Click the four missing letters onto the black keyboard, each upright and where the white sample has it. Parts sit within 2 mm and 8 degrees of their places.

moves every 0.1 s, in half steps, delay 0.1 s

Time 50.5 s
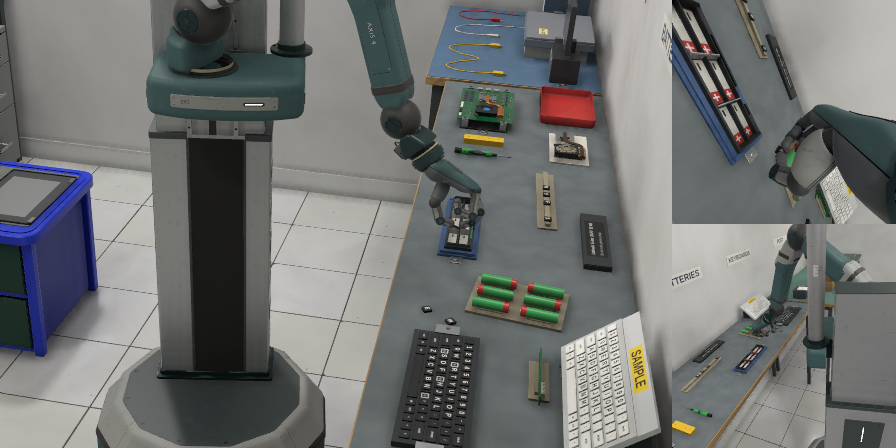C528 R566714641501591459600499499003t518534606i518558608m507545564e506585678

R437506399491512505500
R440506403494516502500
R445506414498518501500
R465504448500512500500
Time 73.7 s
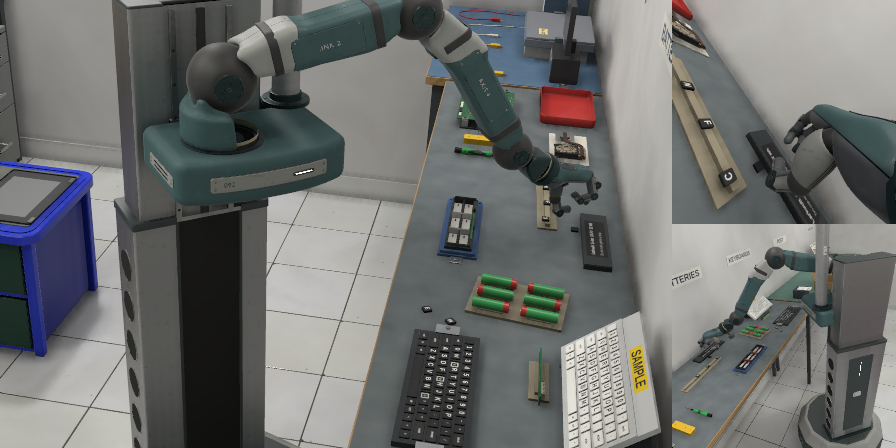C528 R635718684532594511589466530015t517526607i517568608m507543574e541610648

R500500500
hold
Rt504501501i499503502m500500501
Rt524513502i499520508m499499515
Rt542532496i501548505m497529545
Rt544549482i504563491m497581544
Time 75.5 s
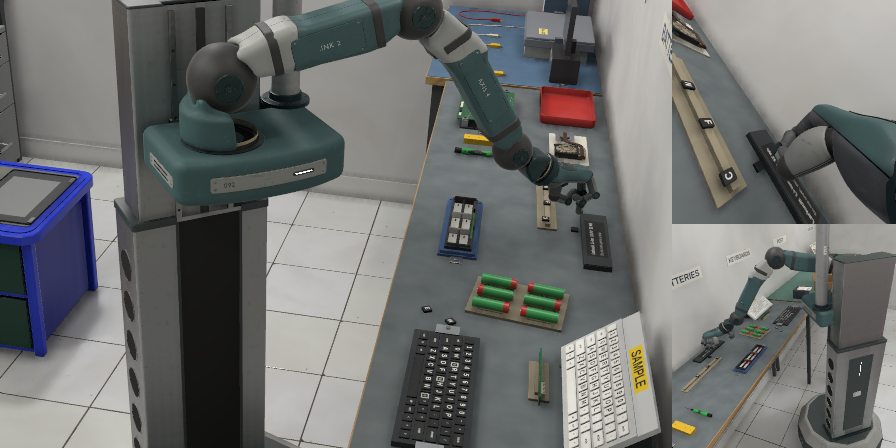C528 R635718684533594511589466530000t524547583i517551625m506544579e541610648

R500508500t498498498i500498499m500500496
R499522502
R499530502500500500500
R501528502
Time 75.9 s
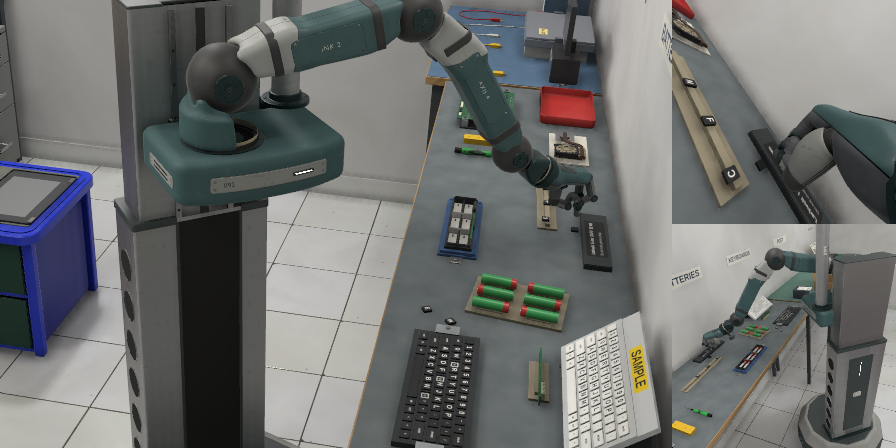C528 R635721684532594511589466530000t522544580i518546624m506544574e542613648

R501520502
R498508501
Ri500502501
hold
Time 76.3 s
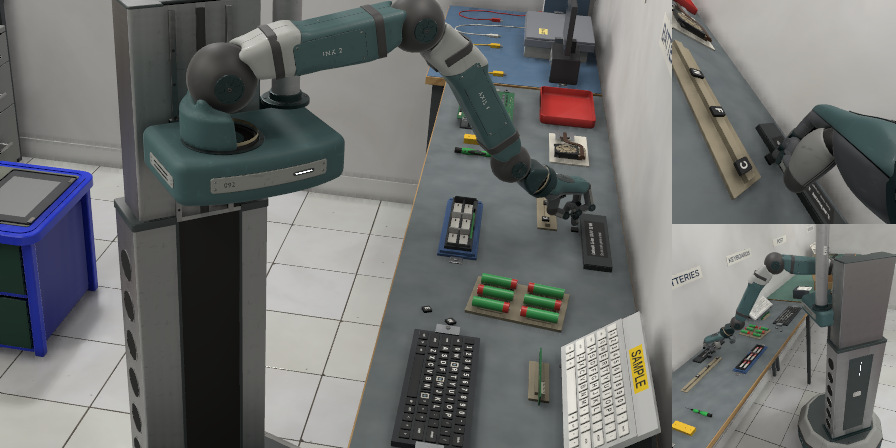C528 R635725684532594511589466531000t522544580i518546624m506544574e542615648

R500500500
hold
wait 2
R499506498
R501512498
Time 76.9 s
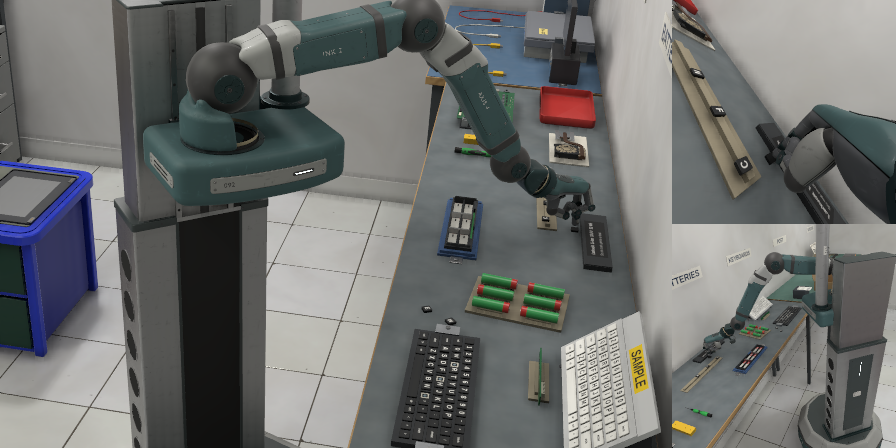C528 R635725684533594511589466531000t521544580i518548625m506544574e543616648

R501512498
R499508498
R500506500
R499506498i499500500
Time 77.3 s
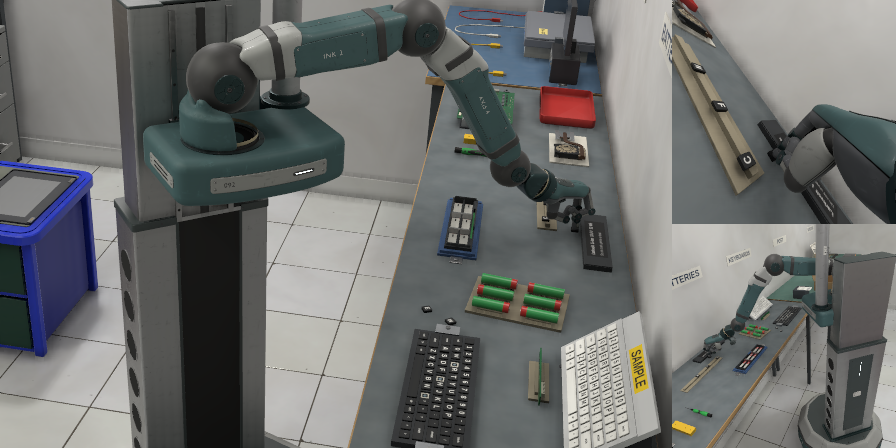C528 R635727684533594511589465530000t521544580i518548625m506544574e543617648

R496506495
R491506490
R487506483501502502500
R486506481
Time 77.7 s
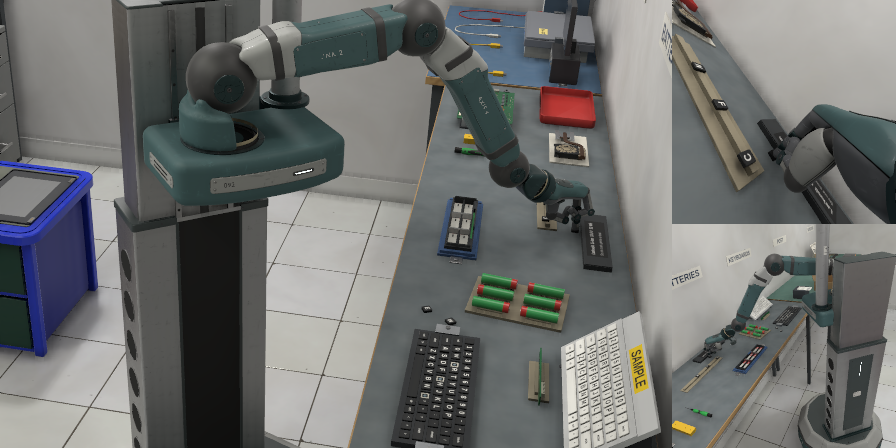C528 R634727682533594511589465530000t521544580i517549625m506544574e543616648

R484506480500502500500i500498499
R482506480
R482506480499502502500
R482506480499502502500i499500500
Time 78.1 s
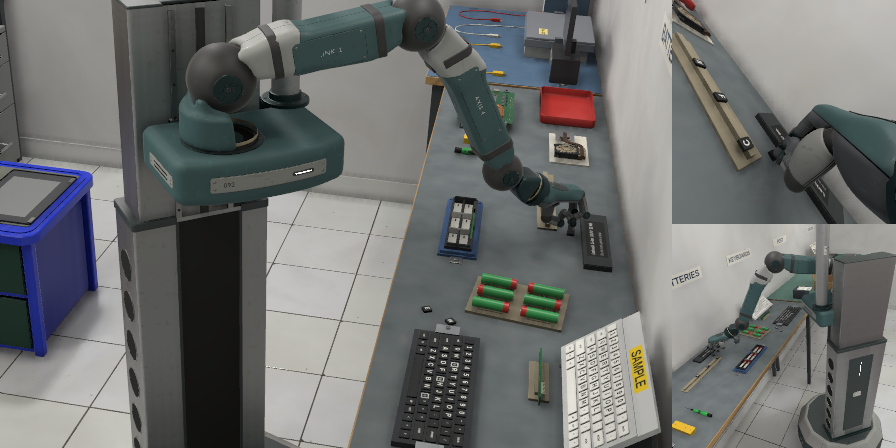C528 R631727679534594511589465528000t521544580i517549625m506544574e543613646

R480506481
R476506482
R476506482501502502500i500496499
R478504481
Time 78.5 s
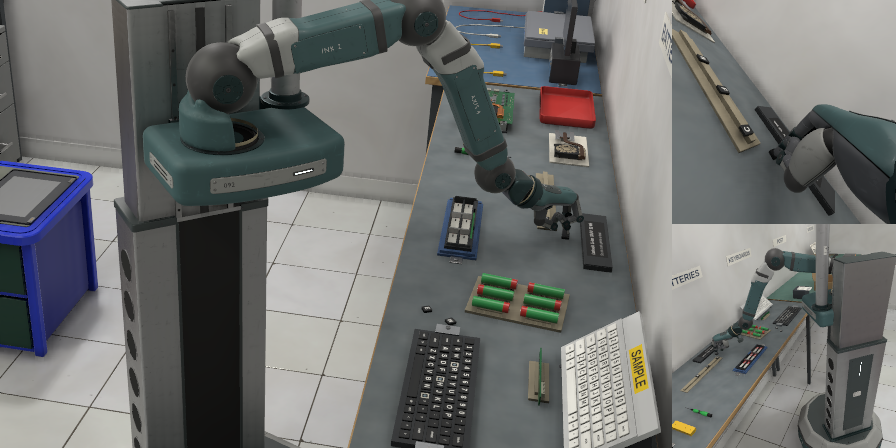C528 R626727675533594510590465527000t521544580i517552626m506544574e542611645

R478504481i501495498
R476504482498502501500i501495498
R476504480
R478504481
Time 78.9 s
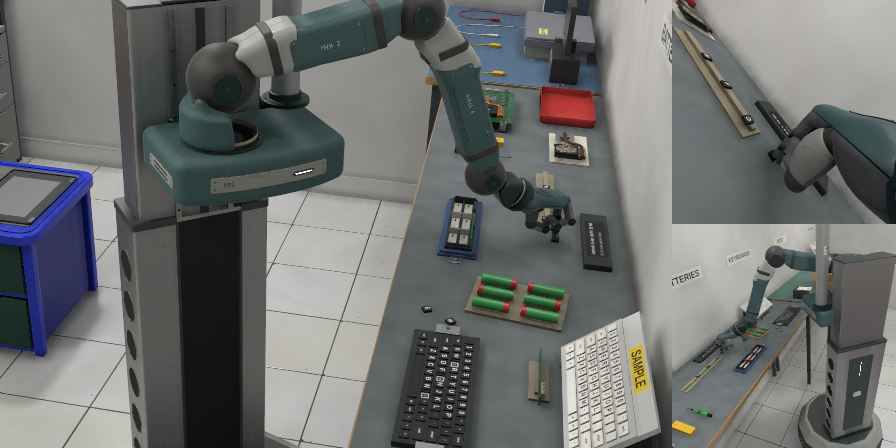C528 R622727671533594510590465526000t521544580i518545624m506544574e542608644

R478506481501502502500i500497499
R476506482501502502500i500501500
R476506482i500499500
R481506483500502500500i500499500
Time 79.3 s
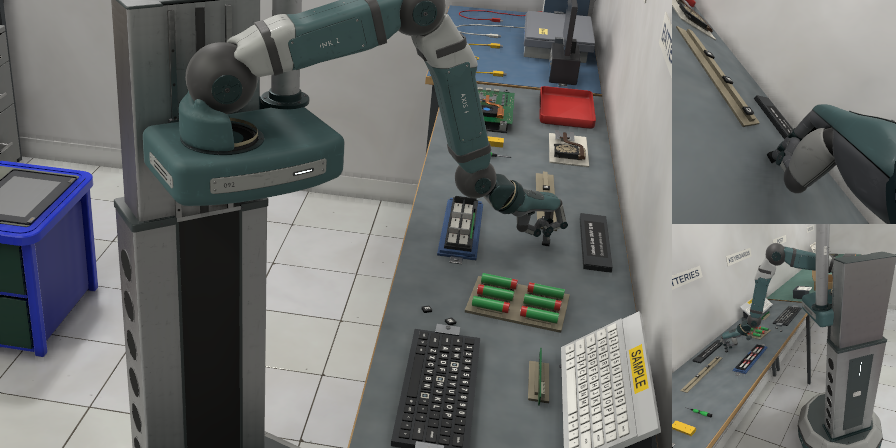C528 R617727667533594509590465525000t521544580i518545624m506544574e541606642

R484506486i499500500
R487506489i500501500
R492506492499500502500
R496504495i500501500
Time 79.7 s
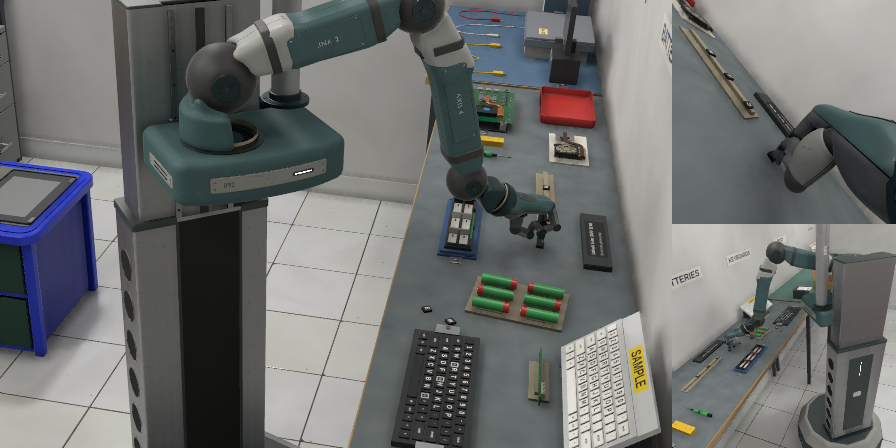C528 R614727665534594509591465524000t521544580i518546624m506544574e541605642

R498498499
R499488498i500501500
R500476500
R500466500i500501500
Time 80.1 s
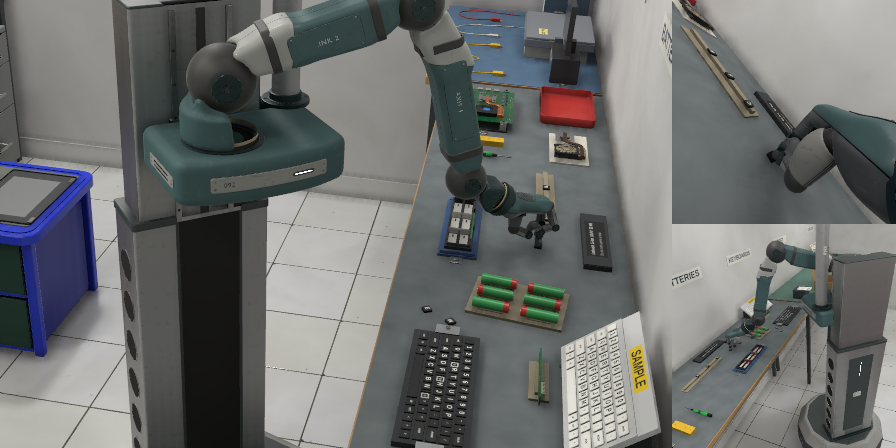C528 R614725665533594509591466524000t521544580i518545624m506544574e540602641

R500466500
R500470500i500501500
R499482498
Ri499503501
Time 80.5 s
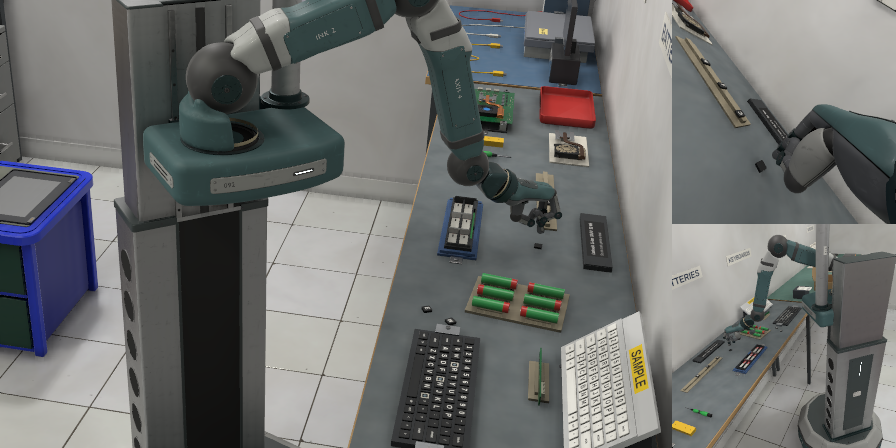C528 R614718665533594509591466524000t521544580i518545623m506544574e538597641

hold
Ri500502501
Ri500502501
hold
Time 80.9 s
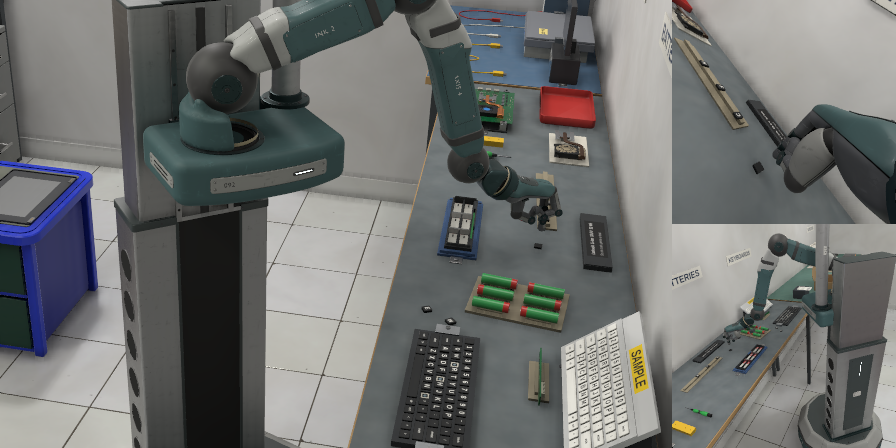C528 R614718664533594509591466524000t521544580i518547624m506544574e538597641

hold
R499516504482486501500
R500532506463472502500
R500536506459468503500
R500532506463472502500
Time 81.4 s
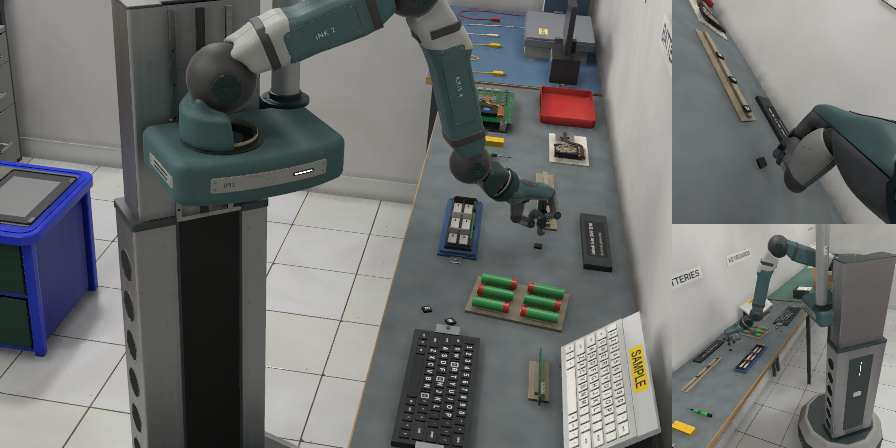C528 R614724665531595493586475545000t521544580i518547624m506544574e539600642

R499522502480482502500
R498512501494494500500
hold
R499508498501502502500i499501500
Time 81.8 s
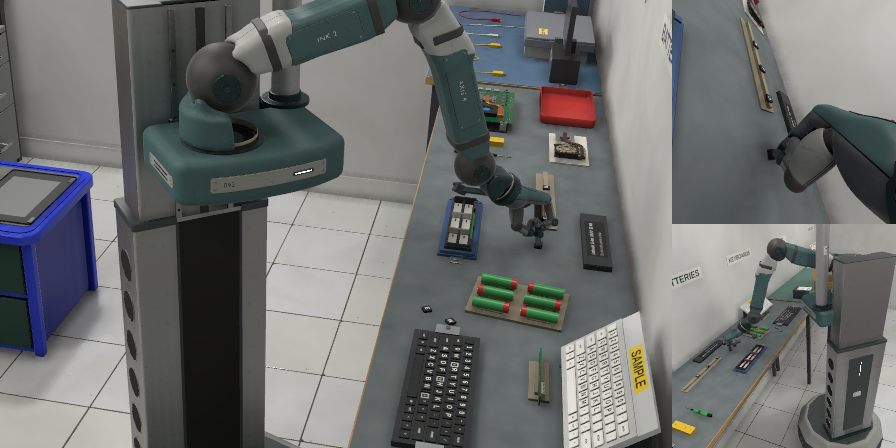C528 R614726665532594487582479554000t521544580i518547624m506544574e540602643

R498508492509510504500
R496508485516518506500i499502501
R495506481521522507500
R495506481521522507500
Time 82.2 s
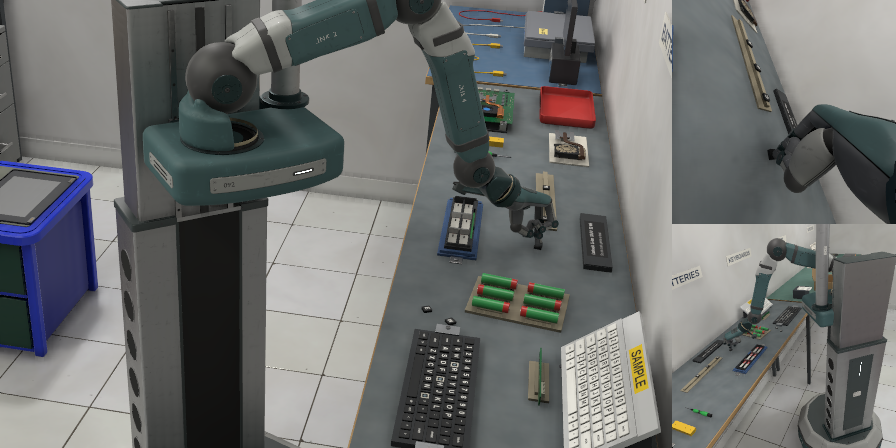C528 R613726663529596493587477543000t521544580i517549625m506544574e540601642

R495508481521522507500
R494508479522522506500
R494508479522524506500
R494508479521522507500
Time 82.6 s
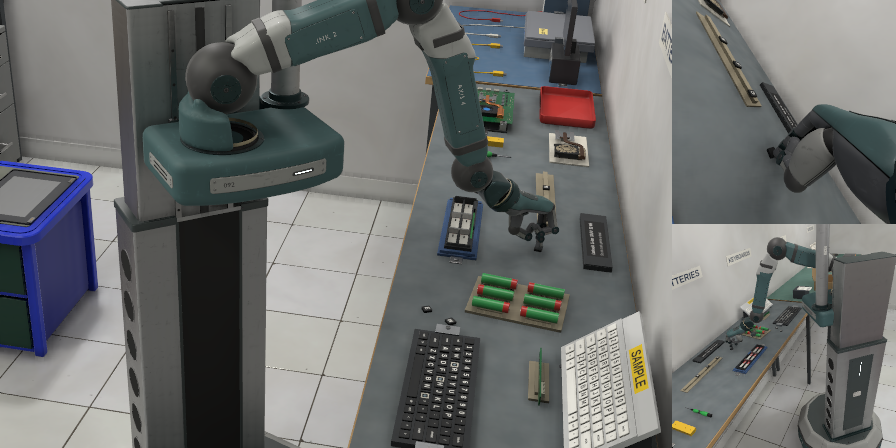C528 R612726660525597503593475526000t521544580i517550625m506544574e540601639

R494508479521522507500
R494508479522522506500i500498499
R494508479522522506500
R494508479521522507500i500499500
